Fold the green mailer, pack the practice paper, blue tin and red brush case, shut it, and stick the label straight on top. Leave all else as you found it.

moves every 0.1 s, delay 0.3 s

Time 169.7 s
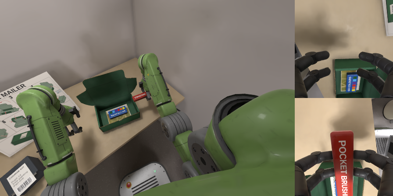C554 R500647360500600501543501410028t518477629i518521629m482522629r482478629e530607293 L409638309496599510458489590053t518534634i518466634m482466634r482534634e444610239

R447508484e487503503 L480494549505500503500e483491536
R447509484e488498501 L486496547505500502500e486493534
R446508485 L493496530
R449507486 L498497510
R468503490 L501499500502500501500
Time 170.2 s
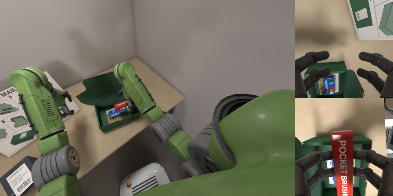C554 R473651349500600500543500410028t518477629i518522629m482522629r482478629e521609290 L394634331492598516458482589053t518534634i518466634m482466634r482534634e433605257

R489500495
L502499499
R502499500
hold
hold
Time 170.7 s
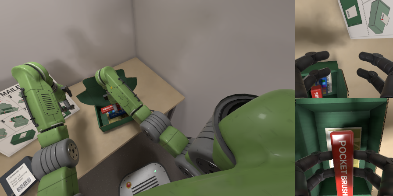C554 R456654344501600500543500410028t518477629i518522629m482522629r482478629e511608292 L393633336492598519459480589053t518534634i518466634m482466634r482534634e431604263

R501500500
L501499500
hold
hold
hold
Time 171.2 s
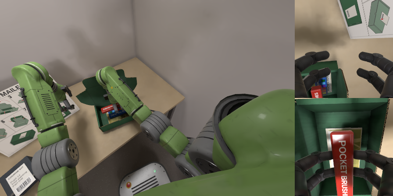C554 R456654344500600500543500410028t518477629i518522629m482522629r482478629e511608292 L393633336491598519458480589053t518534634i518466634m482466634r482534634e431604262

R501518500
R500536499t501509496i499485493m499484493r499517490
R501537499
R500524499t500507497i499488495m499488495r499514493
R501512499t499502499i500496499m500495499r500505498
